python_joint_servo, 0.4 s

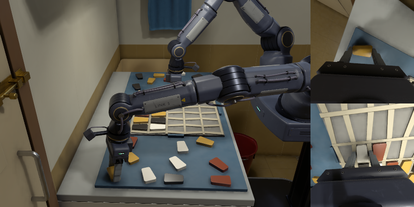R joints -27 55 -22 90 -3 41 15, 514 -95 37, 1 0 -100, 0 100 0, 40. L joints 22 77 27 21 -48 71 -168, 708 409 30, 16 6 -99, 37 -93 0, 59. Torso joints 539. Base. Camera 533 1101 650, 5 -88 -48, -100 -5 -2
right.servo_j([-0.468, 0.961, -0.383, 1.569, -0.047, 0.718, 0.269])
right.gripper.move(0.040)
left.servo_j([0.376, 1.339, 0.470, 0.358, -0.837, 1.242, -2.930])
left.gripper.move(0.059)
torso.move(0.539)
base.move(0.000, 0.000, 0.000)

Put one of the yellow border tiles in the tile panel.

right.servo_j([-0.443, 0.915, -0.368, 1.532, -0.079, 0.801, 0.185])
left.servo_j([0.380, 1.189, 0.452, 0.563, -0.832, 1.230, -2.790])
left.gripper.move(0.049)
